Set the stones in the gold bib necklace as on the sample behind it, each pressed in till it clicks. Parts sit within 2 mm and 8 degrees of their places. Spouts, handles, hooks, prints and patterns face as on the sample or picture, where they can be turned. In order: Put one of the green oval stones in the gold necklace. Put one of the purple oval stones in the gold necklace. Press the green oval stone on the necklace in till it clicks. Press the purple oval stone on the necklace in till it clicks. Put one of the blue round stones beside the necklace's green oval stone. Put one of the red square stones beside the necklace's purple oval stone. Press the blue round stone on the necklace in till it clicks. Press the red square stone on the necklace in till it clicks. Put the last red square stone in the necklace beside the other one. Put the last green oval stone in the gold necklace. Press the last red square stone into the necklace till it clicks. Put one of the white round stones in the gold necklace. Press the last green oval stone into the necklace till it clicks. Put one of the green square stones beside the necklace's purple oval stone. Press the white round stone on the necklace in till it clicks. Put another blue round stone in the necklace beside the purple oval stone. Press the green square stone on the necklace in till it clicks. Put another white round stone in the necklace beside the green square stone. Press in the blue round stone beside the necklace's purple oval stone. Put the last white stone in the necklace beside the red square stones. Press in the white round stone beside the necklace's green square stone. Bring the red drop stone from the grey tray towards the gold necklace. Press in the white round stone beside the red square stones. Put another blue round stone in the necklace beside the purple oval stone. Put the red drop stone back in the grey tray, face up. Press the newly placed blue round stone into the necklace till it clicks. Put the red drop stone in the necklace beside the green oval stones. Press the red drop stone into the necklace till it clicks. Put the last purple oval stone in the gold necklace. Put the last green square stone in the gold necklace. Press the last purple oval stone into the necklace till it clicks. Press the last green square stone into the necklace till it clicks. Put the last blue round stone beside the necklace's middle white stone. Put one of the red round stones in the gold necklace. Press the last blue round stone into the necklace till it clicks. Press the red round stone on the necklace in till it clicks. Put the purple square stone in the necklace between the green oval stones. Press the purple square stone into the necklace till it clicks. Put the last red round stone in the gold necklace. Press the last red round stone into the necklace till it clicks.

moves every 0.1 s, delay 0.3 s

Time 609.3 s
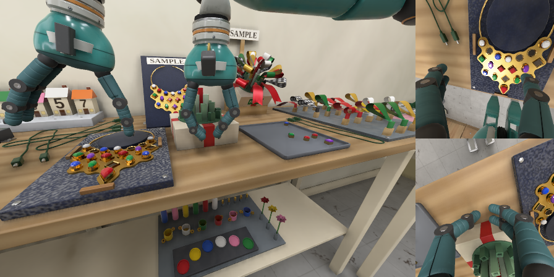C523 R500525318499600500400499499014t500484645i512515647m488515646e575471312 L444516308475597492592526529126t500575646i512426647m488426647e403446266 E484523

R549501520500525499500e537490482
R548503522500526499500e532490482 Le501496500
R547504524500526500500e528493482
R545505525500526500500e524495483
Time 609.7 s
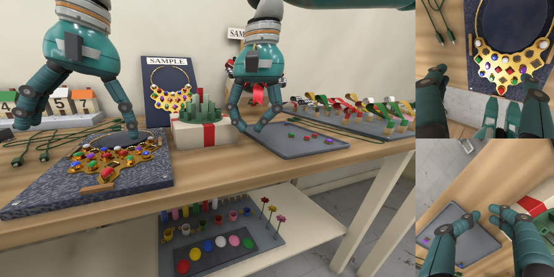C523 R524524326499600500408500539014t500484645i512515647m488515646e594468305 L445518309475597492592526529126t500575646i512426647m488426647e404447267 E484523

R543507525500525500500
R538509523500523500500
R531509519500519499500
R522509513501513499500
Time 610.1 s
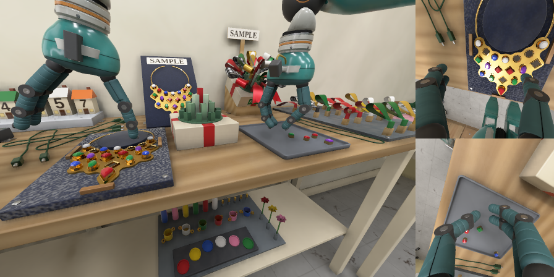C523 R544526337500600500430500572014t500484645i512515647m488515646e607465298 L445518309475597493592526529126t500575646i512426647m488426647e404446267 E484523

R513509507501507500500
R506506503500503500500
R501503501
hold
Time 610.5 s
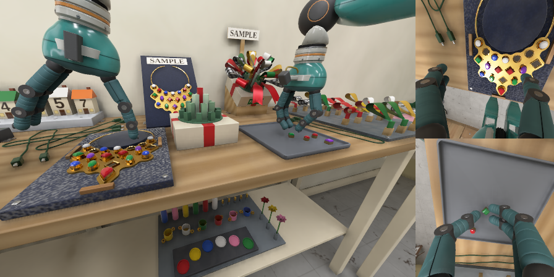C523 R557530344500600500450500587014t500484645i512515647m488515646e612465294 L445518309475597493592526529126t500575646i512426647m488426647e404446267 E484523

R500501500
hold
hold
hold
R500503498500501500500t500496500i500504499m500504500
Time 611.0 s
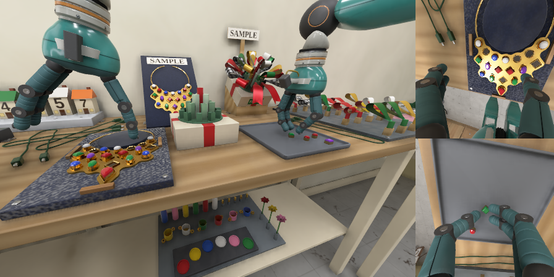C523 R557532344500600500451500587014t500484645i512515647m488515646e612465294 L445518309475597493592526529126t500575646i512426647m488426647e405446267 E484523

R500506497
R500508498500501500500i500504500
R500507499
R500506500
R500504500
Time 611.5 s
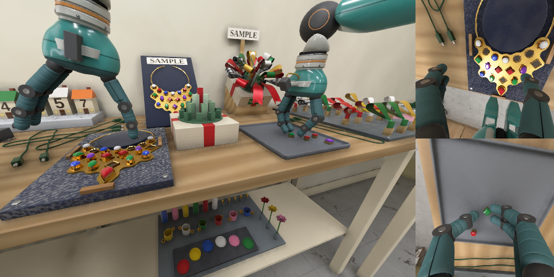C523 R557533344500600500452500588019t500481645i512517646m488517646e612466294 L445518309475597493592526529126t500575646i512426647m488426647e405446267 E484523

R500503500
hold
hold
R500501500t500504500i500495500m500496500 L500503501
